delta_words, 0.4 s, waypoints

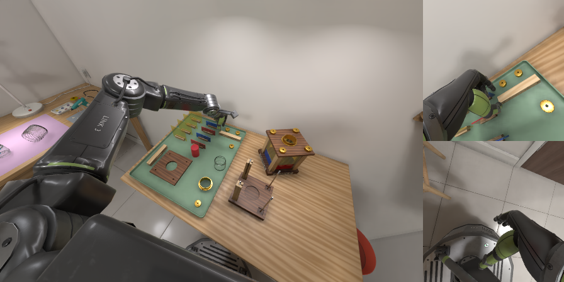R 268 979 -259, -37 77 52, 52 64 -57, 96, tips 15 -12 123, 21 106 124, 4 106 125, -13 107 122, -28 104 102. L 54 514 565, 0 100 -1, -46 -1 -89, 18, tips 15 -24 124, 15 -71 126, 6 -43 74, -10 -40 66, -21 -39 59. Base. Head 19 48. Camera 1424, 0 74 67, 100 0 0

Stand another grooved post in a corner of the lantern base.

R right 0 tipaway 0i500500500r500500500 L right 4 down 44 near 2 tipaway 0 close 1t500500500i500500500m500500500r500500500l500500500 B500500500
